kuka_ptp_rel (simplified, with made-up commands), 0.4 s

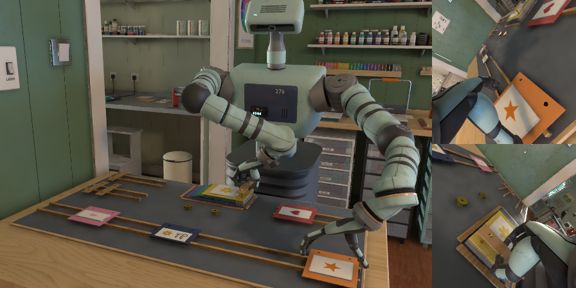R joints 100 10 -98 103 -129 130 -25, 309 -16 829, -1 -6 -100, 2 -100 6, 10, tips 15 23 90, 14 55 92, 5 37 55. L joints 64 48 -46 46 136 -91 -65, 608 292 817, 9 -3 -100, 0 100 -3, 81, tips 13 26 95, 18 -104 94, 3 -105 96. Torso joints 212. Base. Camera 1408 341 1267, -89 -37 -24, -39 92 2

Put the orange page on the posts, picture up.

R: PTP_REL {A1 -0.28, A2 -0.15, A3 -0.27, A4 -0.23, A5 -0.13, A6 -0.29, A7 0.12}
R: GRIP(0.0)
